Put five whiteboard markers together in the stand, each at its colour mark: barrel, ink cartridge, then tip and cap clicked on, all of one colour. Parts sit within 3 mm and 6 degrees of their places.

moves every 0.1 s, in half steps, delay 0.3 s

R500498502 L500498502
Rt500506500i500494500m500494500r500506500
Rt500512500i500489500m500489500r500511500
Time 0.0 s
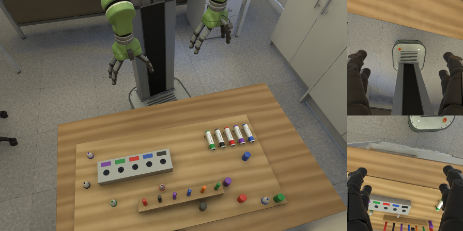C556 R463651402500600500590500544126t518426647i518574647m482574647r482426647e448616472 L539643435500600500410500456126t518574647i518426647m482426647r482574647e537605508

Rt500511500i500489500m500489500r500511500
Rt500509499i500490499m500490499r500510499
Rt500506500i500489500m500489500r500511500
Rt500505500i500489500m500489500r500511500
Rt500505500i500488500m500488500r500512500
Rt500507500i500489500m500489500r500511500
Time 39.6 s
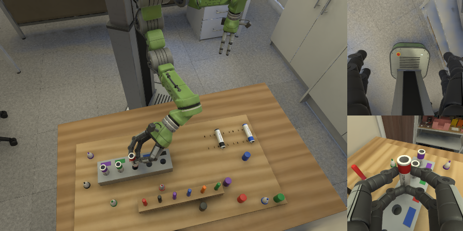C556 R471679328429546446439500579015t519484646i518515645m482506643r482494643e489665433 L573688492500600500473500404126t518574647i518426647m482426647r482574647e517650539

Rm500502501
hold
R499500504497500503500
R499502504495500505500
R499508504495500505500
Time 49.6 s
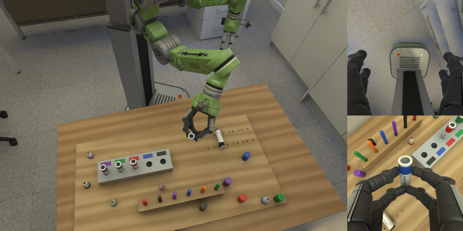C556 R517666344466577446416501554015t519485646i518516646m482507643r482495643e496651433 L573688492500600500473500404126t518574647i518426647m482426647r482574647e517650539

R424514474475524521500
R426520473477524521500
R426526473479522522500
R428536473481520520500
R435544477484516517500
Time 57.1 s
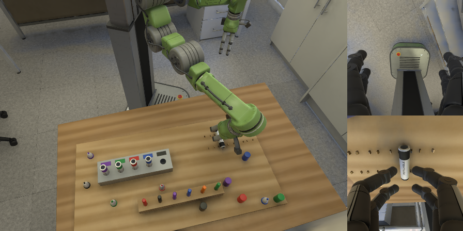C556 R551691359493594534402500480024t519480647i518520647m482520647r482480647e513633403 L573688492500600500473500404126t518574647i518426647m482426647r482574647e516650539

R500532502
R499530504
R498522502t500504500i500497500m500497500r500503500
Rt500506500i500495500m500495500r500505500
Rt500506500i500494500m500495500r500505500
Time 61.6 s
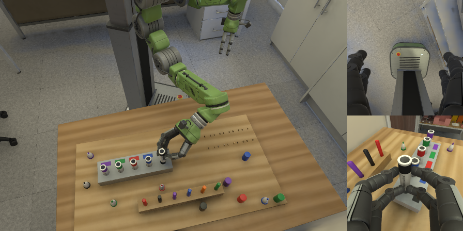C556 R496681333430548447439499579016t519484646i518516646m482510644r482490644e496661430 L573688492500600500473500404126t518574647i518426647m482426647r482574647e517650539

R499502504497500505500
R499508504497500503500
R500512502498500502500
R499514504
R500514502
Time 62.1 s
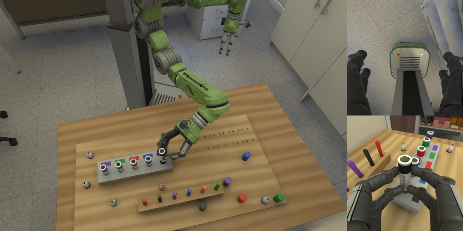C556 R496682333429545446439499579016t519484646i518516646m482510644r482490644e496662430 L573688492500600500473500404126t518574647i518426647m482426647r482574647e517650539

R498516502
R498518502503500497500
R499512504507500489500
R501504504512500482500
R499498504517500477500
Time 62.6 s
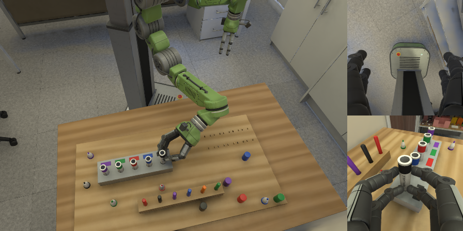C556 R496686334429546446439499579016t519484646i518516646m482510644r482490644e496663431 L573688492500600500473500404126t518574647i518426647m482426647r482574647e517650539

R500496502521500472500
R500498502524500468500e499490479 Le500498500
R500500502524500468500
R498500502524500468500
R498500502524500468500
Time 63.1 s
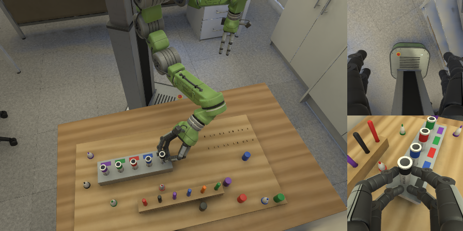C556 R496688334441567455439499579016t519484646i518516646m482510644r482490644e495661428 L573688492500600500473500404126t518574647i518426647m482426647r482574647e517649539

R498500502523500470500
R498502502520500474500
R498500502515502479500
R500500502509500486500
R500498502506500491500
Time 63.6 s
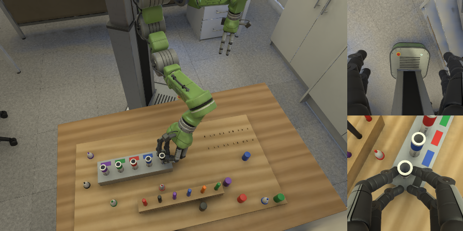C556 R497689334462588471438499579016t519484646i518516646m482510644r482490644e494656421 L573688492500600500473500404126t518574647i518426647m482426647r482574647e516649539

hold
hold
hold
Rt500503499i500497499
R499496504t500499500i500499500
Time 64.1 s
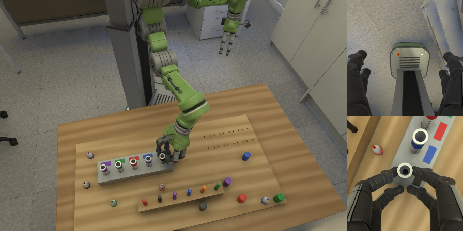C556 R497689334468592476439500579016t519484646i518517646m482510644r482490644e493655419 L573688492500600500473500404126t518574647i518426647m482426647r482574647e517649539

Ri500501500m500501500r500499500
R498494502t500498500i500502500m500502500r500498500
R498480502t500498500i500502500m500503500r500497500
R498466502498502500500t500497500i500503500m500504500r500496500
R500454500496508499500t500496500i500504500m500508501r500492501
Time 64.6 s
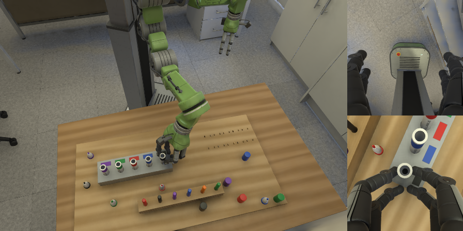C556 R497689335468592476439500579019t519482647i518518647m482511644r482489644e493655419 L573688492500600500473500404126t518574647i518426647m482426647r482574647e516649539

R503450497493518494500m500508502r500492502
R507454487484540488500t500498500m500507502r500493502
R509466477475560482500t500502500i500498500m500502502r500498502
R512470466470574477500t500504499i500494499m500497500r500503500
R511472460467580472500t500502500i500498500m500499500r500501500
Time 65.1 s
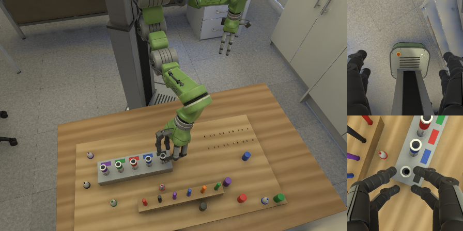C556 R498678333468591475451507587028t519478647i518522647m482520646r482480646e494650416 L573688492500600500473500404126t518574647i518426647m482426647r482574647e517649539

R513474454466584470500t500503499i500496499m500496499r500504499
R511478453466586470500t500500501i500501501m500501501r500499501
R509482453466586468500
R506486454467586466500
R506490454467586466500
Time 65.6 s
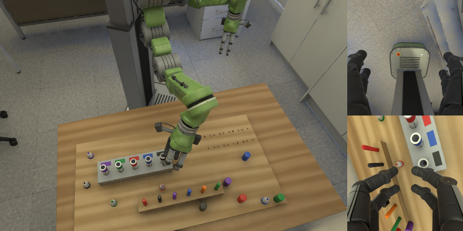C556 R501672322470591471524536590020t519482646i518518646m482518646r482482646e498650405 L573688492500600500473500404126t518574647i518426647m482426647r482574647e516649539

R504492456469584466500
R501494459469584464500
R499494461470586462500
R500498463470586462500
R499502467472584463500
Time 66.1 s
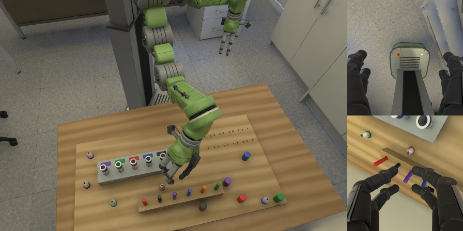C556 R503670309474591467586537534023t519481647i518520647m482519647r482481647e499650395 L573688492500600500473500404126t518574647i518426647m482426647r482574647e516649539

R498508473475576466500
R497510477478566468500
R500514484485546478500
R500514490489528485500
R501510496
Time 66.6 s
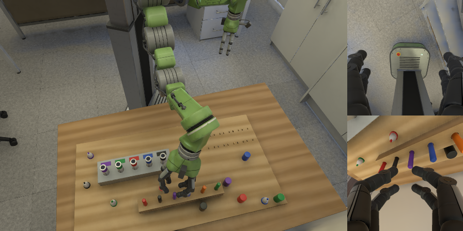C556 R503672300477590463592508462023t519481647i518520647m482519647r482481647e499650390 L573688492500600500473500404126t518574647i518426647m482426647r482574647e516649539

R500502500497504497500
hold
R499498504500500500500
R498500502
R495510495
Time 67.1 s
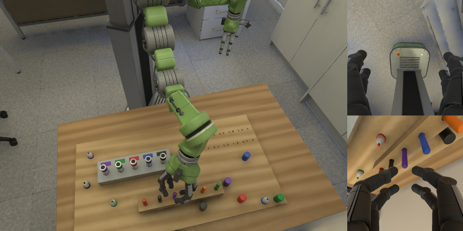C556 R503674298479590462587499450023t519481647i518520647m482519647r482481647e499651390 L573688492500600500473500404126t518574647i518426647m482426647r482574647e516649539

R490522490
R492528492
R495526497500500500500t500504500i500496500m500496500r500504500
Rt500506500i500494500m500494500r500506500
Rt500506500i500494500m500494500r500506500
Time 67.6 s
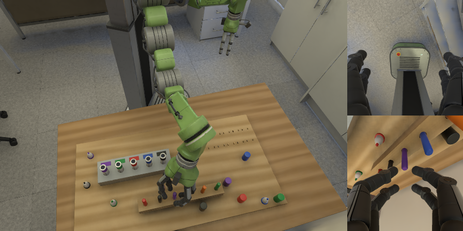C556 R502678297478590462587500450023t519481647i518520647m482519647r482481647e498652389 L573688492500600500473500404126t518574647i518426647m482426647r482574647e516649539

Rt500506500i500494500m500494500r500506500
Rt500502499i500497499m500497499r500503499
R498496502t500506497i500491496m500492496r500508496
R498494502t500510495i500485493m500487494r500513494
R500480502t500512495i500483493m500486494r500514494
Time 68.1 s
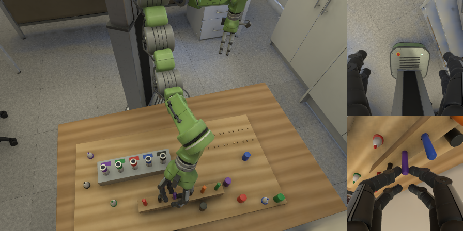C556 R502680296478590462587500450010t519488647i518514647m482512647r482488647e498652390 L573688492500600500473500404126t518574647i518426647m482426647r482574647e516649539

R499464504i500484493
R499448504i500484493
R495438505
R479430510
R459430519
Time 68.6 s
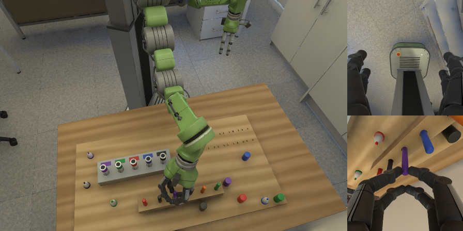C556 R502674297478590462587500450007t519489646i518512646m482506644r482494644e498650388 L573688492500600500473500404126t518574647i518426647m482426647r482574647e516649539

R436436530
R420444537
R408454543
R404460544
R401468545
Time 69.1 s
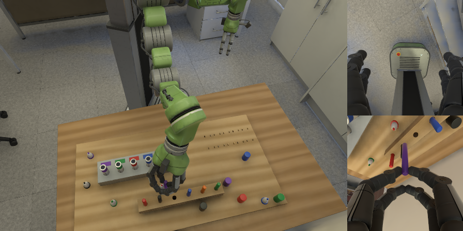C556 R490658302479590462587499450007t519489646i518512646m482506644r482494644e493646388 L573688492500600500473500404126t518574647i518426647m482426647r482574647e516649539

R401474545
R400480545e452490530 Le500502500
R401488545
R406500544
R417512539
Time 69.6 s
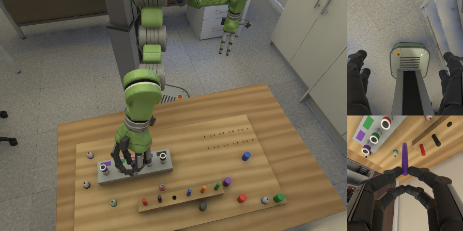C556 R466650313479590462587499450007t519489646i518512646m482506644r482494644e480646394 L573688492500600500473500404126t518574647i518426647m482426647r482574647e517649539

R443518526
R470524516
R488518508
hold
hold
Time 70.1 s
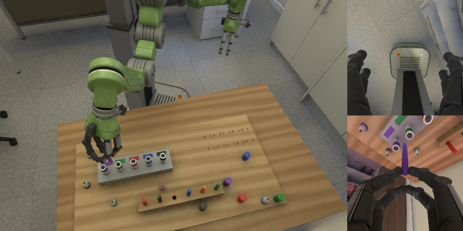C556 R448654320479590462587500450007t519489646i518512646m482506644r482494644e472649400 L572688492500600500473500404126t518574647i518426647m482426647r482574647e517649539

hold
R482498496
R468500489502500502500
R464504488
R471508491
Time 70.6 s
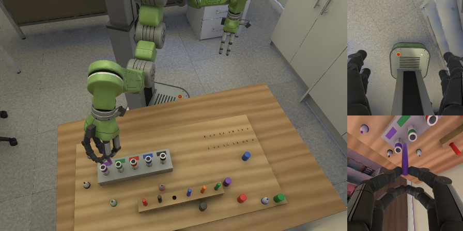C556 R447655320478590462587500450007t519489646i518512646m482506644r482494644e472650400 L573688492500600500473500404126t518574647i518426647m482426647r482574647e517649539

R482512496
R496514501
R501518504
R501528504
R500542502
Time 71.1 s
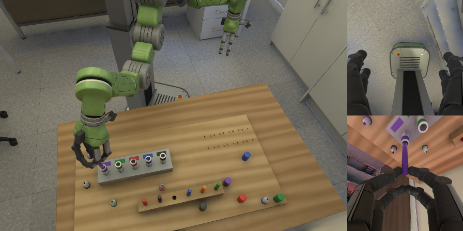C556 R441657318478590463587501450007t519489646i518512646m482506644r482494644e469650398 L572688492500600500473500404126t518574647i518426647m482426647r482574647e517649539

R498554502
R498558502
R500556502498500500500
R500546502
R499532504
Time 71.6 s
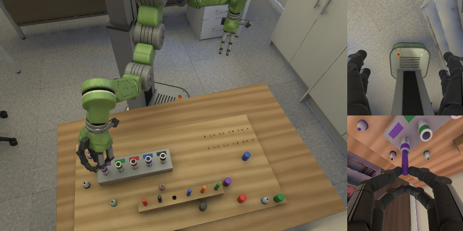C556 R441669318477590463587501450007t519489646i518512646m482506644r482494644e470657402 L572688492500600500473500404126t518574647i518426647m482426647r482574647e517649539

R499516504
hold
hold
R500500502t500508497i500488496m500493497r500507497
R500498502t500503499i500496499m500497499r500503499
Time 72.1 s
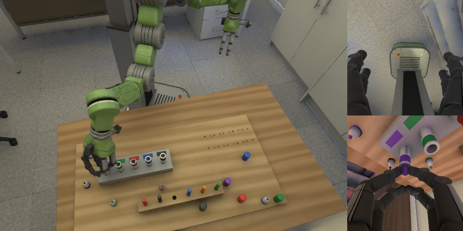C556 R441676318478590462587501450007t519489646i518512646m482506644r482494644e471661405 L573688492500600500473500404126t518574647i518426647m482426647r482574647e517649539

Rt500499500i500501500m500501500r500499500e500490500
R500496502i500501500m500501500r500499500
R500482502t500498500i500502500m500502500r500498500
R504466501t500498500i500502500m500502500r500498500
R525456498t500495499i500505499m500507500r500493500
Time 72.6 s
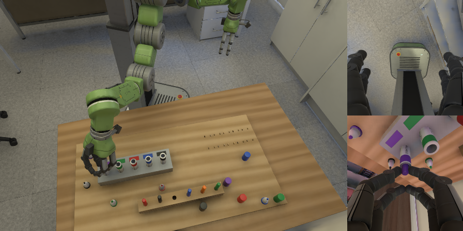C556 R441676318478590463587501450010t519487647i518513647m482507644r482493644e471660405 L572688492500600500473500404126t518574647i518426647m482426647r482574647e517649539

R552456496500498500500t500495500i500505500m500509501r500491501
R579460494500494500500t500496500m500509502r500491502
R599468490500492500500
R609478488500490500500
R611486489500490498500
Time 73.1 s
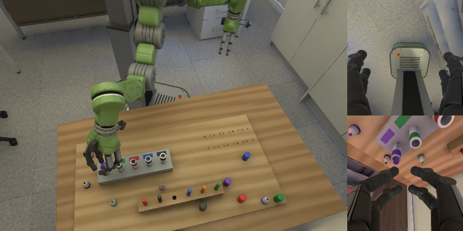C556 R450667317478590462588501452021t519481646i518519646m482516645r482484645e474656402 L572688492500600500473500404126t518574647i518426647m482426647r482574647e517649539

R611490490500492498500m500501500r500499500
R609492490500492500500
R609496490500490500500
R609500490500490498500
R609502488498492498500
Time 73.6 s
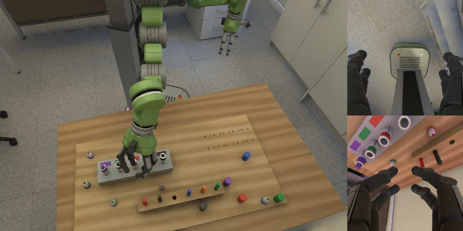C556 R479663313481590461591501459022t519481647i518519646m482519646r482481646e486653399 L573688492500600500473500404126t518574647i518426647m482426647r482574647e517649539

R611504489498492500500
R611506490500490500500
R609508490500490498500
R607512490498490498500
R605516491498490498500
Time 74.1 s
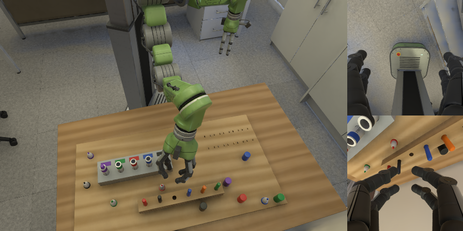C556 R509665310484590459594502466022t519481647i518519646m482519646r482481646e499651396 L573688492500600500473500404126t518574647i518426647m482426647r482574647e516649539

R600522492498492500500
R590528492498494500500
R563530496498496498500
R533528497
R510516500
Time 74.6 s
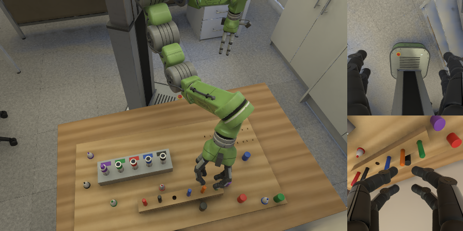C556 R536670307487590458596501473022t519481647i518519646m482519646r482481646e512647394 L573688492500600500473500404126t518574647i518426647m482426647r482574647e516649539

hold
hold
R498498502500498500500
hold
hold
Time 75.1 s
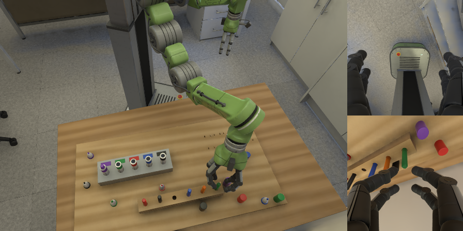C556 R540674306488590458596500473022t519481647i518519646m482519646r482481646e513648395 L572688492500600500473500404126t518574647i518426647m482426647r482574647e516649539

R495510495
R492522488
R494530490
R497526495t500503500i500498500m500498500r500502500
Rt500505500i500495500m500496500r500504500
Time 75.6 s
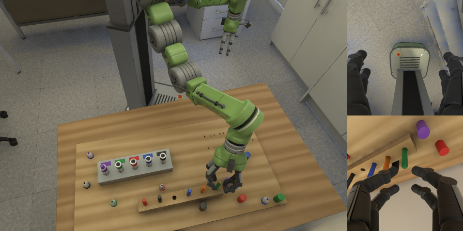C556 R540677304488590458597501474022t519481647i518519646m482519646r482481646e513648394 L573688492500600500473500404126t518574647i518426647m482426647r482574647e516649539

Rt500505500
Rt500505500i500495500m500496500r500504500
Rt500505500i500495500m500496500r500504500
R498496502t500504500i500495500m500496500r500504500
R498494502t499500500i500500499m500496500r500504500
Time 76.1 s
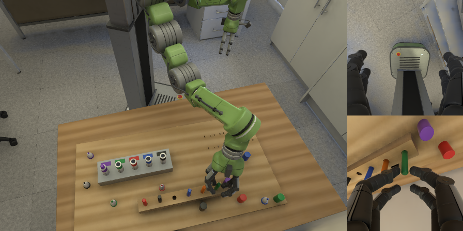C556 R540681304488590458597501474012t519486647i518514647m482515646r482485646e512649394 L573688492500600500473500404126t518574647i518426647m482426647r482574647e516649539

R500480502t500504499i500495498m500497499r500503499
R499462504t500508496i500488495m500492496r500508496
R499442504t500512494i500483492m500487493r500513493
R495432503i500483493
R485416505t500512495i500483493m500491496r500509496
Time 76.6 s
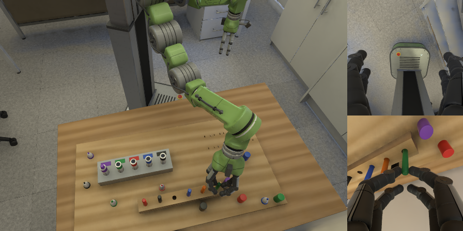C556 R540677303488590458597500474008t518489647i518513646m482509645r482491645e513648394 L573688492500600500473500404126t518574647i518426647m482426647r482574647e516649539

R467408511
R445408516
R425420522
R408436526
R397452530
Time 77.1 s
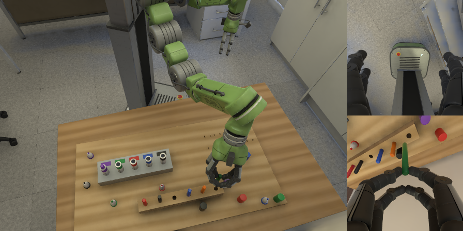C556 R534657305489590458597500474007t518489646i518512646m482506643r482494643e512641391 L573688492500600500473500404126t518574647i518426647m482426647r482574647e516649539

R392466531
R390476530
R388486532
R386494531
R386502531
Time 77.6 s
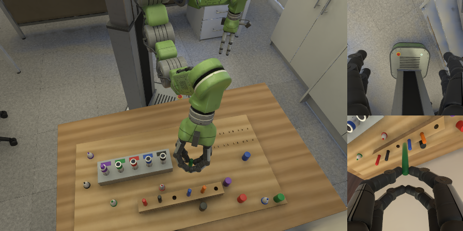C556 R508645312489590457597500475007t518489646i518512646m482506643r482494643e499640394 L573688492500600500473500404126t518574647i518426647m482426647r482574647e516649539

R386506531502502500500
R388514532
R392520531
R401530529
R412536525
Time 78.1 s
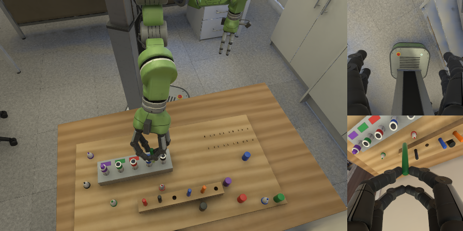C556 R479646320489590458597500474007t518489646i518512646m482506643r482494643e484644400 L573688492500600500473500404126t518574647i518426647m482426647r482574647e517649539

R438538519
R467532511
R487518505
hold
R499498504
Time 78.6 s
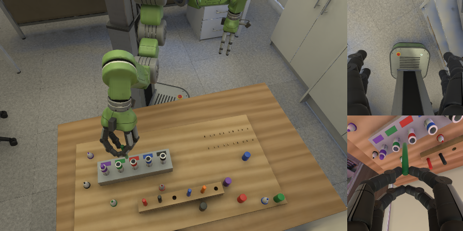C556 R461654325489590458597500474007t518489646i518512646m482506643r482494643e476652405 L572688492500600500473500404126t518574647i518426647m482426647r482574647e517649539

hold
R496498501
R486498491
R473498484e489492487
R470502481e487492487
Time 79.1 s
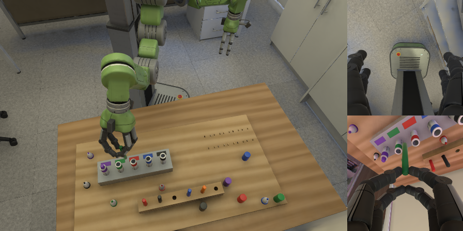C556 R460655325488590458597500474007t518489646i518512646m482506643r482494643e475652406 L573688492500600500473500404126t518574647i518426647m482426647r482574647e517649539

R473506484e488496491
R483510492
R492510498
R499518504
R499528504
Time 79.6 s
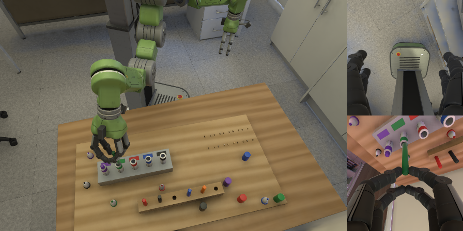C556 R454657320488590459597500474007t518489646i518512646m482506643r482494643e473651403 L572688492500600500473500404126t518574647i518426647m482426647r482574647e517649539

R500544502i499483492
R498552502i499483492
R500558502498500500500i499483493
R500556502i499483493
R500546502i499483493
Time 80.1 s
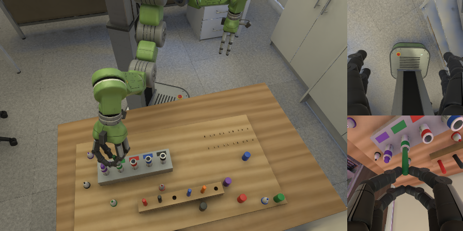C556 R454666320488590458597500474007t518489646i518512646m482506643r482494643e473657406 L573688492500600500473500404126t518574647i518426647m482426647r482574647e517649539

R499532504i499483493
R499516504i499483493
Ri499483493
Ri499483493
Ri498483493
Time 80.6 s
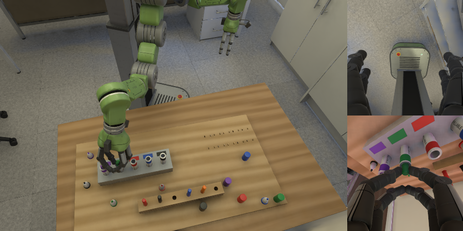C556 R454676320489590458597500474007t518489646i518512646m482506643r482494643e474662410 L573688492500600500473500404126t518574647i518426647m482426647r482574647e517649539

Rt500509496i499487495m500493497r500507497
Rt500503499i500496499m500498499r500502499
R498498502t500499500i500501500m500501500r500499500
Rt500499500m500501500r500499500
R500496502t500499500i500502500m500502500r500498500
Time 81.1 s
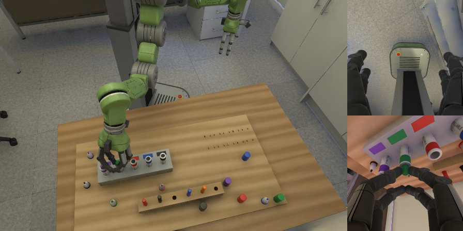C556 R454676320489590458596500474007t518489647i518512646m482506643r482494643e474662410 L572688492500600500473500404126t518574647i518426647m482426647r482574647e517649539

R500484502t500498500i500502500m500502500r500498500
R502470500t500494500i500506500m500506501r500494501
R513464489500506500500t500494500m500509502r500491502
R527466473500512500500m500509502r500491502
R544476453500520500500t500498500
